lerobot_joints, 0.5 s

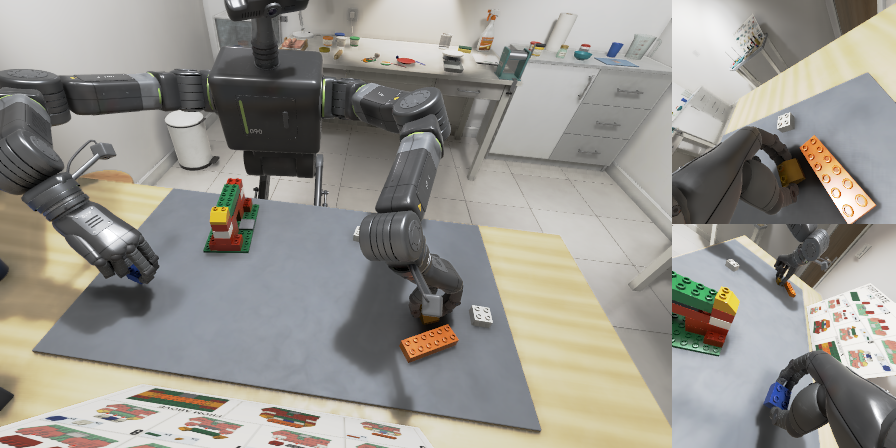R joints 118 41 -100 79 121 -61 -35, 610 -159 72, 0 0 -100, 39 92 0, 27, tips 15 26 124, 24 67 125, 6 68 125, -10 43 56, -22 42 51. L joints 120 26 -123 54 88 -101 125, 643 367 26, 0 0 -100, 26 -97 0, 31, tips 15 -24 124, 24 -70 125, 6 -69 125, -10 -40 66, -21 -39 59. Torso joints 145. Base. Camera 965 172 525, -74 3 -68, -1 100 5
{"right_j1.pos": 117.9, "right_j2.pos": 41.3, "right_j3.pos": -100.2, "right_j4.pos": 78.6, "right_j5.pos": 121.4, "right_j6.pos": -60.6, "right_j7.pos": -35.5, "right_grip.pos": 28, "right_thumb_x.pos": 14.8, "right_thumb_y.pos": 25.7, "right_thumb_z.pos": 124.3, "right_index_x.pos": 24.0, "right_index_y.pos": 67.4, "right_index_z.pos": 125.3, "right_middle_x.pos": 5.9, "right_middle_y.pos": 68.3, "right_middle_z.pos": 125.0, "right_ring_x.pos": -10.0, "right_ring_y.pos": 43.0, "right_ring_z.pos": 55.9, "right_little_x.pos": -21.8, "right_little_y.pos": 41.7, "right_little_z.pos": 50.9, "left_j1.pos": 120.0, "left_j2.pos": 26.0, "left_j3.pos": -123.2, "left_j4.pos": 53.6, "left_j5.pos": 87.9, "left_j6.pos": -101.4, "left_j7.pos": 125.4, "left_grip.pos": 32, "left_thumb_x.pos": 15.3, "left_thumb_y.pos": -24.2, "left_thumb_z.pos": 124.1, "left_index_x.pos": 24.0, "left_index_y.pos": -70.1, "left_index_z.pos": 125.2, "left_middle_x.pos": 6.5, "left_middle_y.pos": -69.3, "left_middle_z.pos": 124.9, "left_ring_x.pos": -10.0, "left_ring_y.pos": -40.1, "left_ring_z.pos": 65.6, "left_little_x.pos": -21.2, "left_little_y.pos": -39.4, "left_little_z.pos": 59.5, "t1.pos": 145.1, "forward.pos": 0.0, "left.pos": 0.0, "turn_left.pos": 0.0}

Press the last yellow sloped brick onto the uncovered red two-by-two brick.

{"right_j1.pos": 117.9, "right_j2.pos": 41.3, "right_j3.pos": -100.2, "right_j4.pos": 78.6, "right_j5.pos": 121.4, "right_j6.pos": -60.6, "right_j7.pos": -35.5, "right_grip.pos": 13, "right_thumb_x.pos": 16.0, "right_thumb_y.pos": 37.7, "right_thumb_z.pos": 121.4, "right_index_x.pos": 23.1, "right_index_y.pos": 60.6, "right_index_z.pos": 123.7, "right_middle_x.pos": 5.6, "right_middle_y.pos": 63.4, "right_middle_z.pos": 123.3, "right_ring_x.pos": -10.0, "right_ring_y.pos": 43.1, "right_ring_z.pos": 55.5, "right_little_x.pos": -21.1, "right_little_y.pos": 40.9, "right_little_z.pos": 51.2, "left_j1.pos": 120.4, "left_j2.pos": 26.2, "left_j3.pos": -123.1, "left_j4.pos": 53.9, "left_j5.pos": 87.9, "left_j6.pos": -101.8, "left_j7.pos": 125.3, "left_grip.pos": 11, "left_thumb_x.pos": 19.0, "left_thumb_y.pos": -60.2, "left_thumb_z.pos": 109.7, "left_index_x.pos": 21.4, "left_index_y.pos": -51.9, "left_index_z.pos": 119.9, "left_middle_x.pos": 5.5, "left_middle_y.pos": -50.8, "left_middle_z.pos": 117.5, "left_ring_x.pos": -10.0, "left_ring_y.pos": -40.1, "left_ring_z.pos": 62.7, "left_little_x.pos": -21.2, "left_little_y.pos": -39.4, "left_little_z.pos": 56.5, "t1.pos": 145.1, "forward.pos": 0.0, "left.pos": 0.0, "turn_left.pos": 0.0}
